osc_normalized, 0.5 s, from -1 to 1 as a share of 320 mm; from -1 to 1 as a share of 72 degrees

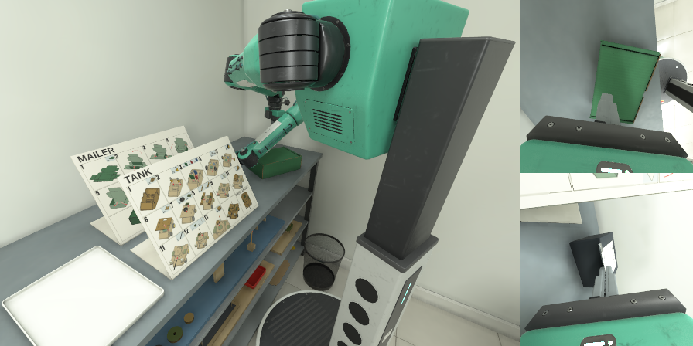R 681 150 85, 86 42 -28, 26 12 96, 0. L 637 -176 183, 0 1 -100, -100 4 0, 0. Base. Camera -300 574 547, 73 -52 -45, -57 -82 3

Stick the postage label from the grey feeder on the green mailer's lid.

[-0.034, -0.035, 0.177, 0.000, 0.002, -0.011, 0.99, 0.002, 0.002, -0.001, 0.000, 0.000, 0.000, 1.00, 0.000, 0.000, 0.000]
